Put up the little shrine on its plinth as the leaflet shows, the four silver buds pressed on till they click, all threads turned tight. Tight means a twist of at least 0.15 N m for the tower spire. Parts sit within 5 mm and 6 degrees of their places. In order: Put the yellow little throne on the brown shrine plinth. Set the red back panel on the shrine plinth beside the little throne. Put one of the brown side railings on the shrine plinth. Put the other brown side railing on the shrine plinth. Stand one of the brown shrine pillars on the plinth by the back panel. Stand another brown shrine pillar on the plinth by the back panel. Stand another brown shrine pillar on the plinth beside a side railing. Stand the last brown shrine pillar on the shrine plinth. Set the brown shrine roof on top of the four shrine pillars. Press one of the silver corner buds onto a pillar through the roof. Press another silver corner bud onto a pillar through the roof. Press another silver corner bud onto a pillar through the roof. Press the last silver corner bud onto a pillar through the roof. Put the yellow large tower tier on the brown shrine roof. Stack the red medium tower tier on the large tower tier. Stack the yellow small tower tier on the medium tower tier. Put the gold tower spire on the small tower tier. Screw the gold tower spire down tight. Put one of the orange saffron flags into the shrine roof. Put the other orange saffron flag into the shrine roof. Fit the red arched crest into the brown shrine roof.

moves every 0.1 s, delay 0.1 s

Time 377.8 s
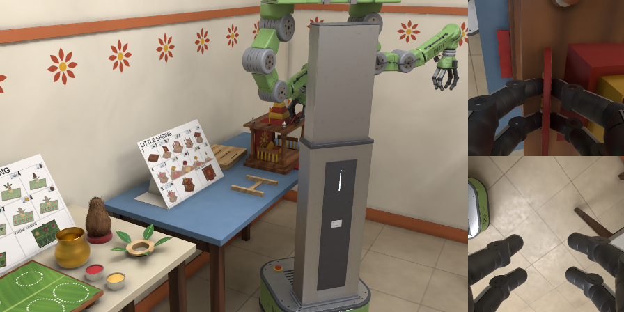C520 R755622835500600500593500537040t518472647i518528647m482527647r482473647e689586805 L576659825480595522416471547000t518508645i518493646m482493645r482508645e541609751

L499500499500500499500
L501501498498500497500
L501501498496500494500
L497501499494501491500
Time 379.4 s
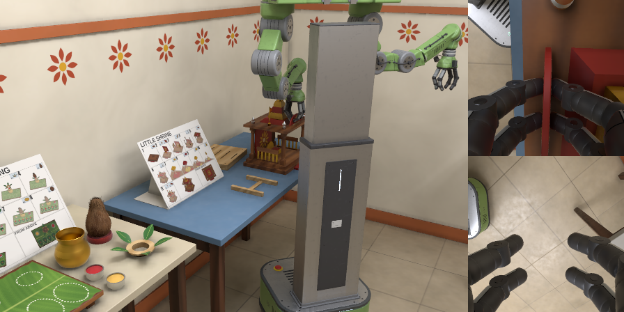C520 R755622835500600500593500537040t518472647i518528647m482527647r482473647e689586805 L574661826500600499413500550000t518508645i518493646m482492646r482508645e544607756

L499504499t500493497i500510496m500510496r500490496
Lt500501500i500499500m500499500r500501500
Lt500501500i500499500m500499500
Lt500502500i500499500m500499500r500501500
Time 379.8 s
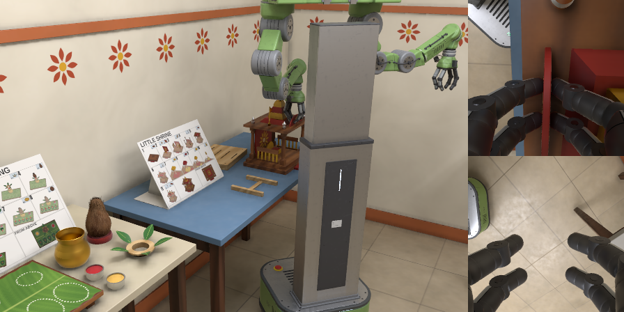C520 R755622835500600500593500537040t518472647i518528647m482527647r482473647e689586805 L574662826500600499413500550003t518510646i518491646m482490646r482509646e544607756

L500498499t500502500i500499500m500499500r500502500
L500489499t500505500i500494500m500494500r500506500
L499478500t500506500i500493500m500493500r500507500
L499470500
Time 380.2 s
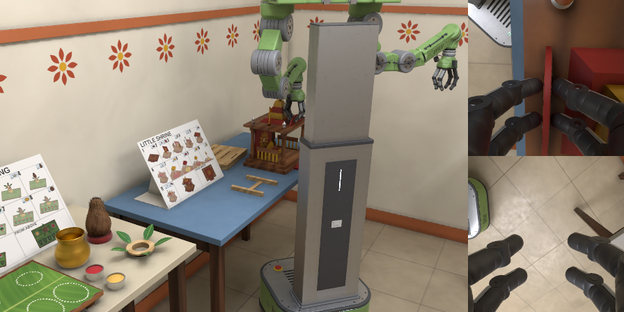C520 R755622835500600500593500537040t518472647i518528647m482527647r482473647e689587805 L574658826500600499413500550010t518514646i518488646m482487646r482513646e544607756

L499469499t500502501
L499480499
L499493499i500499500
hold
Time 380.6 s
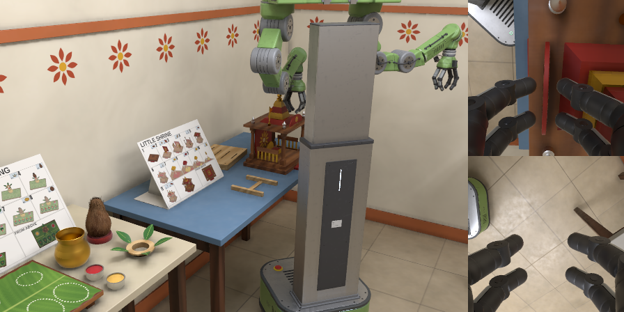C520 R755622835500600500593500537040t518472647i518528647m482527647r482473647e689586805 L574648826500600500413500550018t518517647i518483647m482483646r482517646e544602757

hold
L503492491t500506500i500494500m500494500r500506500
L508484480t500512500i500489500m500489500r500511500e496497491
L513486467t500516500i500484500m500484500r500516500e492500485
L517492457t500515500i500484500m500484500r500516500e488501481
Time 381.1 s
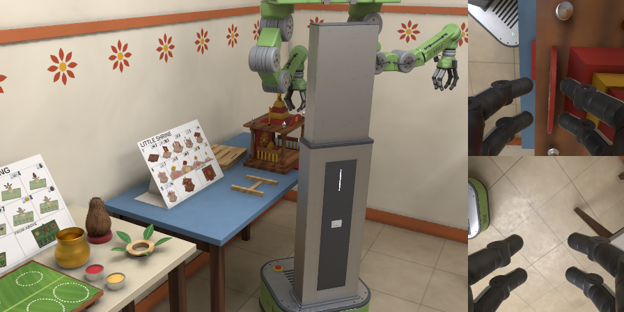C520 R755622835500600500593500537040t518472647i518528647m482527647r482473647e689587805 L576645822500600500413500550028t518523647i518478647m482478646r482522646e543601755

L519497453t500510500e484500481
L519501452e483502485
L519504453
L519506453
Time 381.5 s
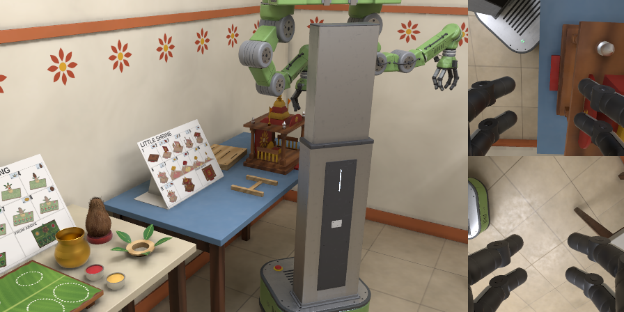C520 R755622835500600500593500537040t518472647i518528647m482527647r482473647e689587805 L584643803500600501413499550058t518537647i518463647m482463646r482537646e537601746

L518508453
L517509454
L514510460
L510509469
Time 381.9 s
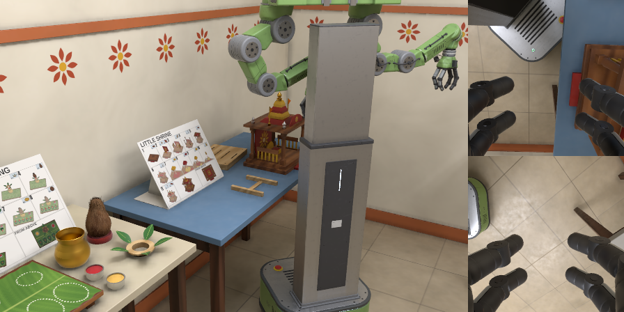C520 R755622835500600500593500537040t518472647i518528647m482527647r482473647e689587805 L593646784499600501413499550059t518538647i518462647m482462646r482538646e528600745

L505505483
L501502494
hold
hold
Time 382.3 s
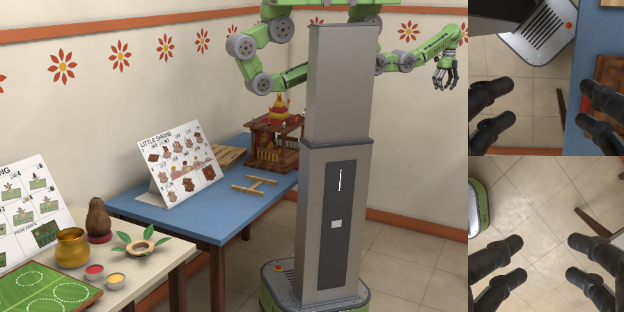C520 R755622835500600500593500537040t518472647i518528647m482527647r482473647e689587805 L596648776500600500413500550059t518538647i518462647m482462646r482538646e526600747

hold
hold
hold
hold
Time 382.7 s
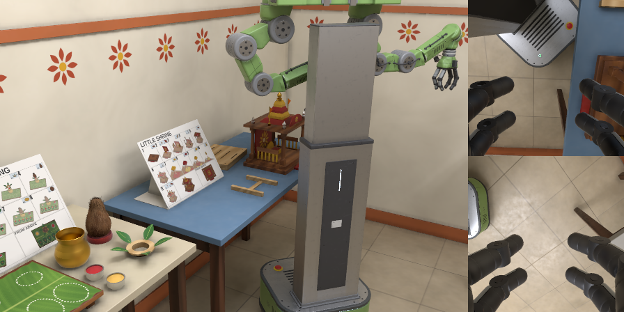C520 R755622835500600500593500537040t518472647i518528647m482527647r482473647e689587805 L596648776500600499413500550059t518538647i518462647m482462646r482538646e526600747

hold
hold
hold
hold
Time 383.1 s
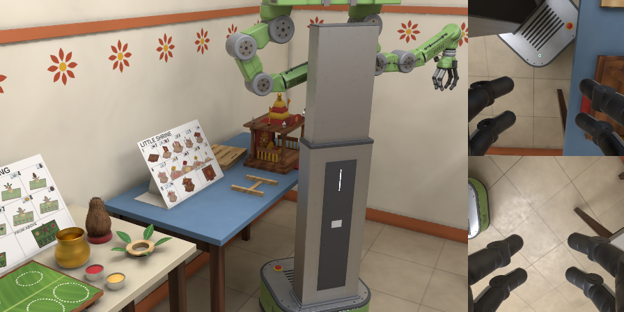C520 R755622835500600500593500537040t518472647i518528647m482527647r482473647e689587805 L596648776500600499413500550059t518538647i518462647m482462646r482538646e526600747

done
